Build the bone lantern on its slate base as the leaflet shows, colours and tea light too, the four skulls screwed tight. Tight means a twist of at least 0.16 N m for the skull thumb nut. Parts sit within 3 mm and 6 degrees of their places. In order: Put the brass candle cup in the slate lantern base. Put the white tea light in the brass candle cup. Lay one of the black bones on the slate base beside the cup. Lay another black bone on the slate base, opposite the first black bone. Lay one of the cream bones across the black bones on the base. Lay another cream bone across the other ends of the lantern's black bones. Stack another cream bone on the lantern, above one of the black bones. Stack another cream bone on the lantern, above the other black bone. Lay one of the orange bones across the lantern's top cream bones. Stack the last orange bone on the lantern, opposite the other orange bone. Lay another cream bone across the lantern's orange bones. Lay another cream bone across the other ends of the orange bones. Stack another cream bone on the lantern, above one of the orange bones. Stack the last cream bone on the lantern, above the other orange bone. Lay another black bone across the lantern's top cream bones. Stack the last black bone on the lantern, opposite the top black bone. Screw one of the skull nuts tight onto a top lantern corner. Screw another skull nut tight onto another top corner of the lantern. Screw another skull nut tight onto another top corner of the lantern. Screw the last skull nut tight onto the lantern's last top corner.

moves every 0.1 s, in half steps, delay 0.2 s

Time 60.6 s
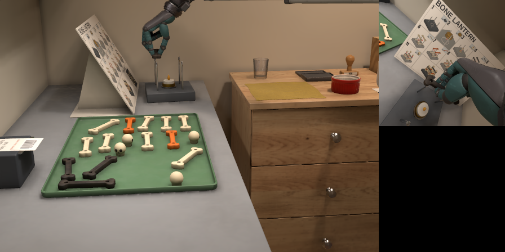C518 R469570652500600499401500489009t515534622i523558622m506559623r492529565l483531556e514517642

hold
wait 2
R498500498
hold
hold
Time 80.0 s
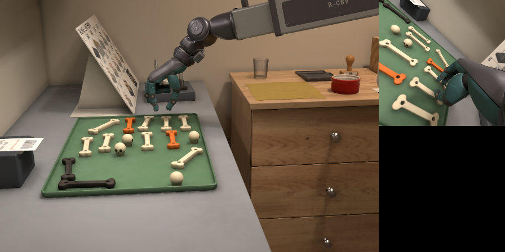C518 R478596569499600500400499494020t515530622i524565623m506565623r491531579l482532570e528538567

R498504494
hold
hold
hold
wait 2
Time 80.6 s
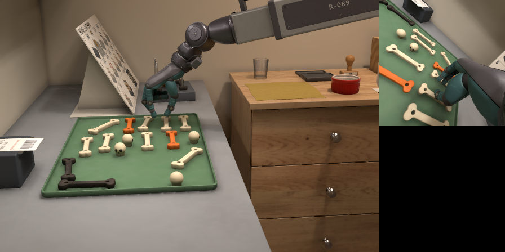C518 R477596567500600500400499495020t515530622i524565623m506565623r491531579l482532570e528539564

R500500504
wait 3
R510510504
R520522506502498500500
R520526506
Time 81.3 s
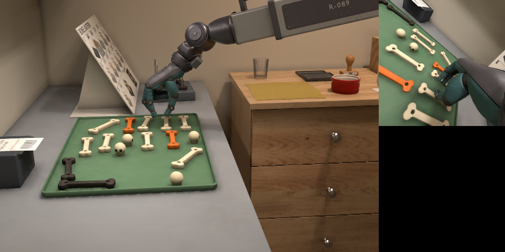C518 R477597567499600500400499495020t515530622i524565623m506565623r491531579l482532570e529540565

R512524506
R506524504
R500522502
hold
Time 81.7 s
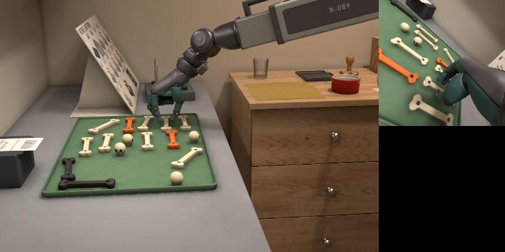C518 R481603568499600500400499494020t515530622i524565623m506565623r491531579l482532570e531544565

R500504502
Rt500501500m500499500
Rt500504500i500497500m500496500
hold
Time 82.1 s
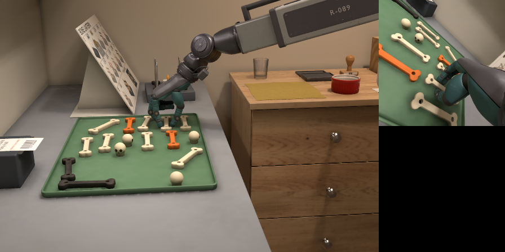C518 R481604568499600500400499494020t515530622i524565623m506565623r491531579l482532570e531546565

Rt500504500i500496500m500496500
Rt500504500i500496499m500496500
Rm500496500
Rt500499500i500497499m500501500
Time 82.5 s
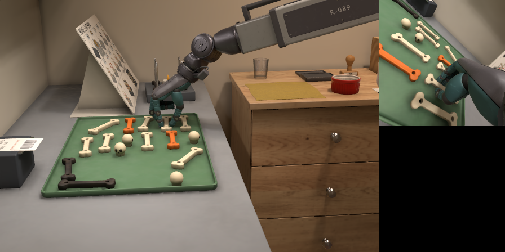C518 R481604568499600500400499494012t515534622i524562623m506561623r491531579l482532570e531546565

Rt501503499i499501500m500499499r500500499
Rt501508497i499499500m500497498r500499496l501499498
Rt502511496i499498500m499495498l501499496
Rr500499496l502499496
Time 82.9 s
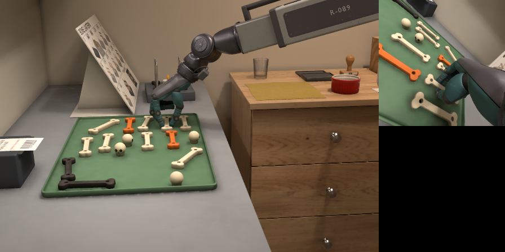C518 R481604568499600500400500494010t515536621i523561622m507561622r491531577l482532569e531546565

Rt501508497i499496499m499494498r500499496l502499496
Ri499495499r500499496l501499496
Rm500494498r500499496l501499496
Rt500508497r500499496l501499496
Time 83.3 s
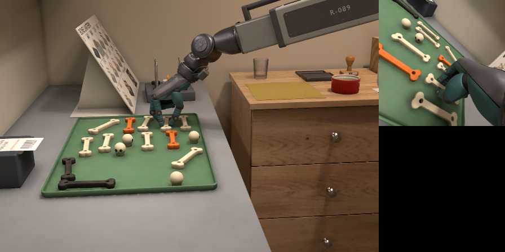C518 R481604568499600500400499494009t515536621i523561622m506560622r492530574l484531564e531546565

R498496502i500496499r500499496l501500496
R498476504
R498452510500504500500r500499496
R499438534500514500500r500499496l500500498
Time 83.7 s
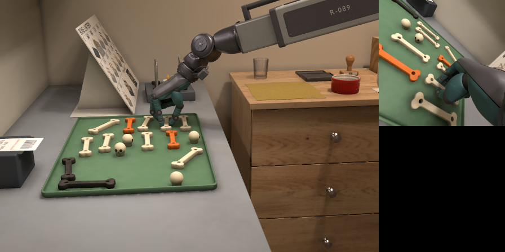C518 R481601568500600500400500494009t515536621i523560622m506560623r492529569l484530559e531544565

R497438560498524500500
R494438586498536500500
R492442604500544498500r500500497l500501500
R490442612500546498500
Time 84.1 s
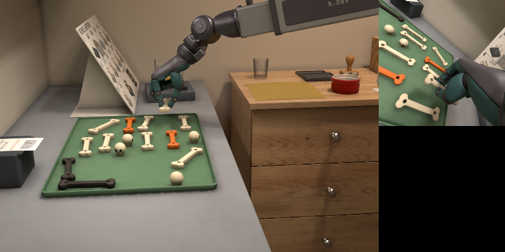C518 R480589579500600499401500511009t515536621i523560622m506560623r492528566l484530557e531533571

R490442616502548500500
R490442614502548500500
R490442616502548500500
R490450618502548500500
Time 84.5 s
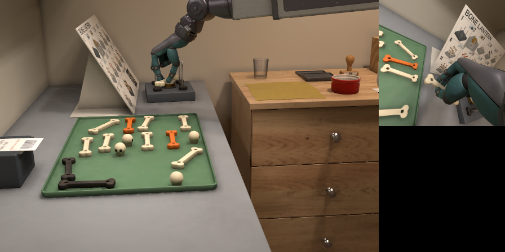C518 R479577603500600499410500544009t515536621i523560622m506560623r492528565l483531557e527523583

R490460620502550500500
R488474624502552500500
R488490626502552500500
R488500628500554498500
